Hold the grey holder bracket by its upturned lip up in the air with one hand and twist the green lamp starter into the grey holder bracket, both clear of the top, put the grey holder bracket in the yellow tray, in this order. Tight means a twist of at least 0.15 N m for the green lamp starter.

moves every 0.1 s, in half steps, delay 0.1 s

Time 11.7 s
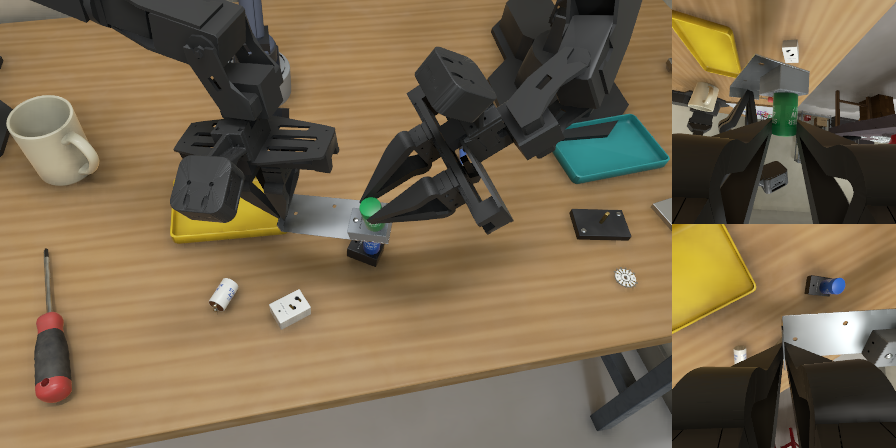C554 R488620339521597488592476470000 L507607331422560481525502403020

L499484494509546508500
L499484496509546508500
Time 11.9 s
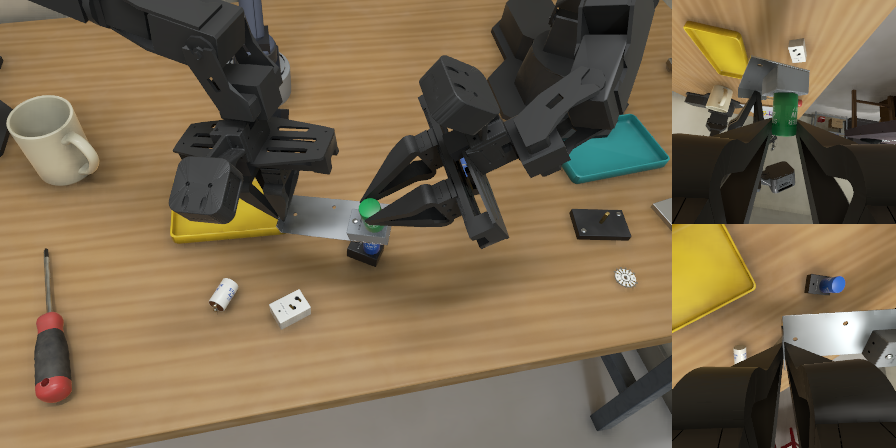C554 R488620339521597488592476470000 L507607331420559493513505401020

L499484496509546508500
L501484496509546508500
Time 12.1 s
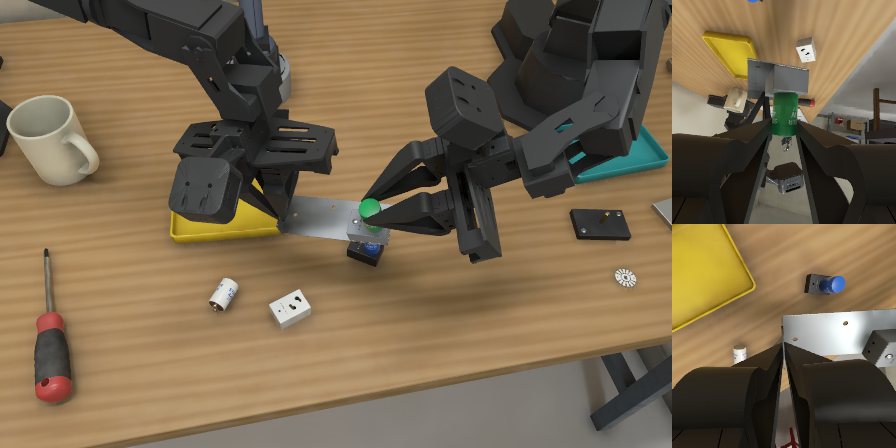C554 R488620339521597488592476469000 L507607331419558505500510400020

L501486496509546508500
L501486496509546508500
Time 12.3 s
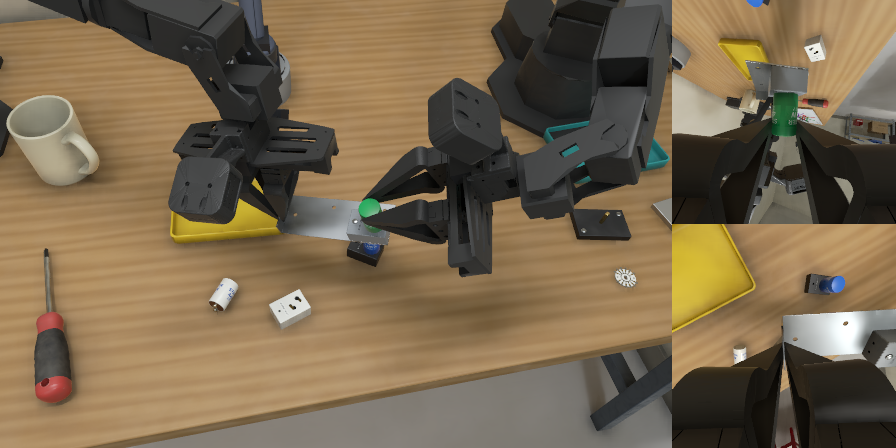C554 R488620339522597488592476469000 L507608332419556518488513402020

L501486494509546508500
L501486496509548508500
